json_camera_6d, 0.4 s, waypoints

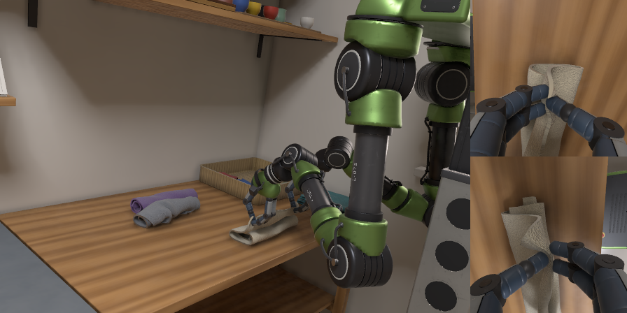R 193 160 1344, -26 90 34, 70 42 -58, 1, tips 0 -8 142, 12 9 144, -12 9 144. L 57 183 1235, -27 90 34, -76 -41 51, 0, tips 0 6 142, 12 -7 145, -12 -9 145. Base. Camera 533, 13 -96 -23
{"right": {"position": [0.193, 0.160, 1.344], "rotation": [0.669, -0.089, 0.738, 0.697, 0.421, -0.580], "gripper": 0.001, "thumb": [0.000, -0.008, 0.142], "index": [0.012, 0.009, 0.144], "middle": [-0.012, 0.009, 0.144]}, "left": {"position": [0.057, 0.183, 1.235], "rotation": [-0.598, 0.122, -0.792, -0.756, -0.414, 0.507], "gripper": 0.000, "thumb": [0.000, 0.006, 0.142], "index": [0.012, -0.007, 0.145], "middle": [-0.012, -0.009, 0.145]}, "base": [0.000, 0.000, 0.000]}

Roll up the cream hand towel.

{"right": {"position": [0.209, 0.197, 1.337], "rotation": [0.664, -0.092, 0.742, 0.687, 0.468, -0.556], "gripper": 0.000, "thumb": [0.000, 0.008, 0.133], "index": [0.012, -0.005, 0.138], "middle": [-0.012, -0.004, 0.138]}, "left": {"position": [0.072, 0.210, 1.227], "rotation": [-0.600, 0.126, -0.790, -0.741, -0.461, 0.488], "gripper": 0.000, "thumb": [0.000, -0.011, 0.132], "index": [0.012, 0.007, 0.137], "middle": [-0.012, 0.006, 0.137]}, "base": [0.000, 0.000, 0.000]}
